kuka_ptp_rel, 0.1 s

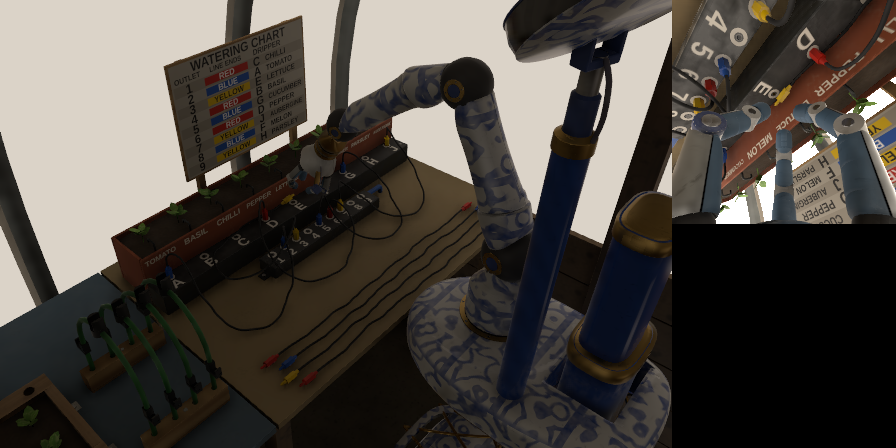R joints 10 21 15 107 -14 20 0, 626 21 168, 54 3 -84, 82 22 53, 26, tips 0 -24 147, 17 9 146, -17 10 147. Torso joints 489. Base. Camera -322 887 1037, 55 -57 -62, -73 -68 -1

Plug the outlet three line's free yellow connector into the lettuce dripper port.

PTP_REL {A1 -2.58, A2 0.68, A3 0.63, A4 -2.19, A5 -1.81, A6 3.92, A7 -1.01}
GRIP(24.4)
SET_thumb({thumb_x 0.0, thumb_y 1.2, thumb_z -0.1})
